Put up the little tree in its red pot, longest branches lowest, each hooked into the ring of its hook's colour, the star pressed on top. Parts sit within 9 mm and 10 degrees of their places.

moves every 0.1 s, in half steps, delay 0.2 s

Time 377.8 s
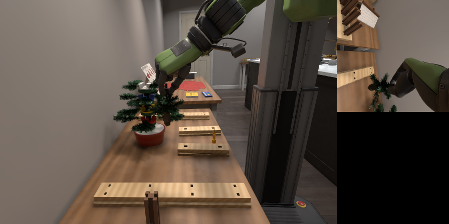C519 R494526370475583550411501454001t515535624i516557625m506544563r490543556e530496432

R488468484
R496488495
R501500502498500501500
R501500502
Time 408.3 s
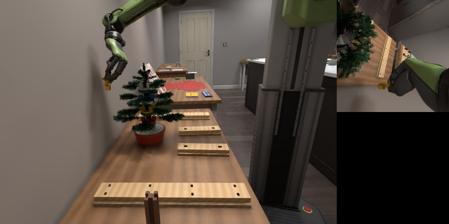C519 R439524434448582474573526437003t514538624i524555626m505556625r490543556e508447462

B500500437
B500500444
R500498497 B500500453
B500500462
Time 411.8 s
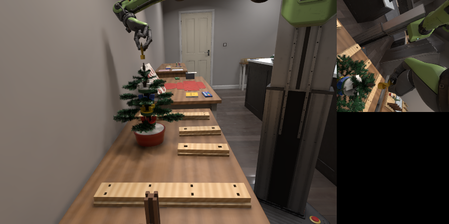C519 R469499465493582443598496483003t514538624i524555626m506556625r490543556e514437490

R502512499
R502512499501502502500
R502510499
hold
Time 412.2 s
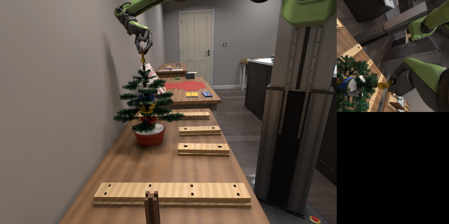C519 R469503466492582444598497482003t514538624i524555626m506556625r490543556e514438490

R500500500
hold
hold
R502504499
R502510499501500502500
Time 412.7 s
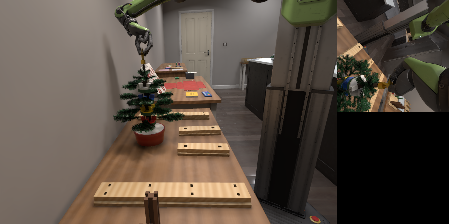C519 R469504466491582444598497481003t514538624i524555626m506556625r490543556e514438491

R502514499
R502514499501500502500
R503516500
R500518500501500502500
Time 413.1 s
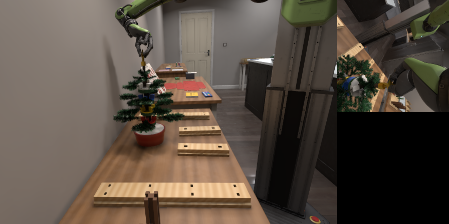C519 R469506466491583444598498481003t514537624i524555626m506556625r490543556e514438491

R497518500i497484493m500491496
R497518500500502500500t505527489i497486494m500490495
R497512500
R497506500500500497500
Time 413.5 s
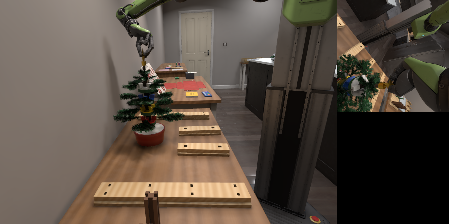C519 R470506466490583445598500481003t513537624i524553625m506556624r490543556e514438491

R497500500
R499496498
R500496497
R502496499500500500500
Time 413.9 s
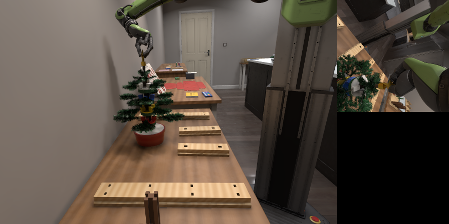C519 R469506466491583444598498481003t513537624i523554626m506556625r490543556e514439491

hold
hold
hold
R500496500
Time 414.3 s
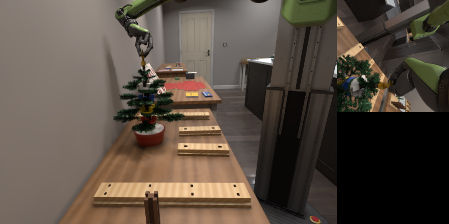C519 R469506466491583444598498481003t513537624i523554626m506556625r490543556e514438491

R500492500
R502492499500500500500
hold
R502498499500500500500
hold
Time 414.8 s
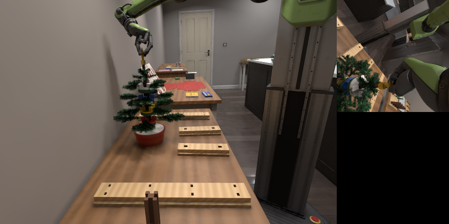C519 R469504466491583444598497481003t513537624i523554626m506556625r490543556e514438491

hold
R502508499
R503512500
R503510500t504526489m499489494
R500504500500500500500t503520493i498489496m500491496
Rt501507498i500496499m500497499
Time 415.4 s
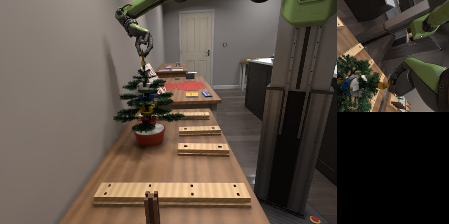C519 R469506466491583444598498481003t513537624i523554626m506556625r490543556e514438491

Rt500499500i500501500m501501500
R499502498500500500500t500498500i499502500m500502500
Rt500497500i500503500m500503500
Rt500497500i500504500m500504500
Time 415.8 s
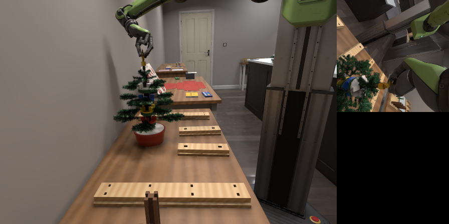C519 R469506466491583444598498481005t513536625i524555626m506557625r490543556e514438491

Rt502489499i501515499m500513500r500498504
Rt502489499i500514499m500513500r500497506
Ri500510499m500508500r500497507
Rt501496500i500503500r500499506
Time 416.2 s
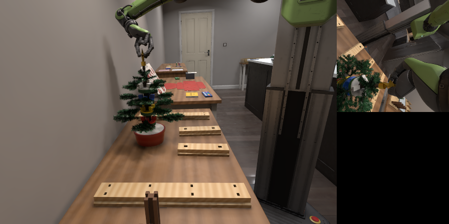C519 R469506466491583444598498481016t513531625i523561626m506563625r490543556e514438491

R500496500r500500504
R500482500500498497500
R500464500499498496500
R500446500498498494500t500501500r500500501
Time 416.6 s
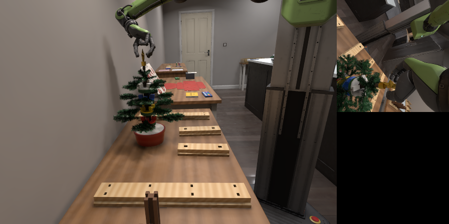C519 R469506466491583444598498481034t515522624i524571625m506571625r490540564e514438491

R497436505495500494500t500496500i500505500m500505500
R487432528492510499500t500487500i500513500m500513500
R477436552490520506500t500479500i500521500m500521500
R467454572493526514500t500474500i500525500m500525500
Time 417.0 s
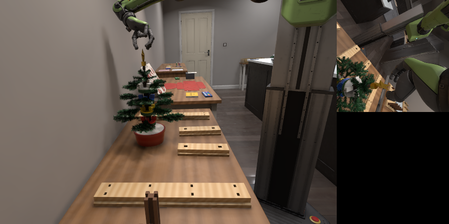C519 R469496467494582443598494482034t515522624i524571625m506572625r490540566e514436490

R462474578500524521500t501476499i500523499m500524500
R463486573507518526500
R466492562510512526500
R474494549511506522500
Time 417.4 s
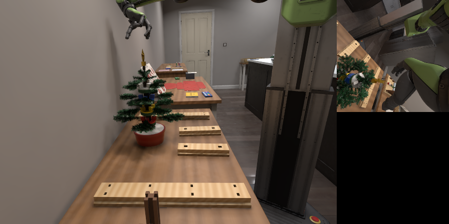C519 R462486480477578442594502467090t515495624i524600626m506599626r490540566e516438495

R481498538510502518500
R489498523506502510500
hold
R500500500501500502500
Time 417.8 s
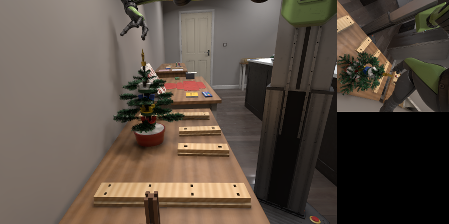C519 R456484491462577449590520462096t516488623i524605624m506607625r490540566e516441496

hold
hold
hold
hold
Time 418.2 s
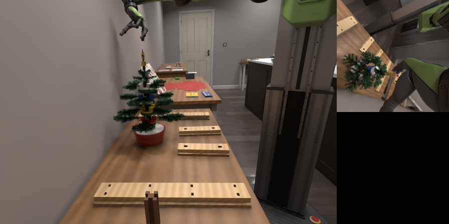C519 R455484493460577450590522462096t516488623i524605624m506607625r490540566e516441496

hold
hold
hold
hold
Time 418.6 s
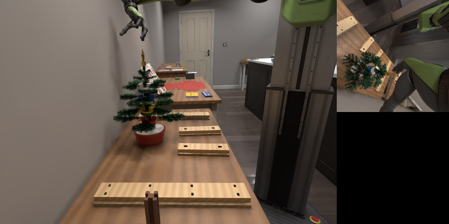C519 R455484493460577450590522462096t516488623i524605624m506607625r490540566e516441496

hold
hold
hold
hold
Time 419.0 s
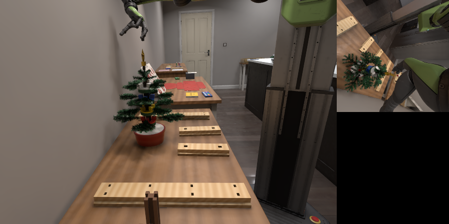C519 R455484493460577450590522462096t516488623i524605624m506607625r490540566e516441496

done
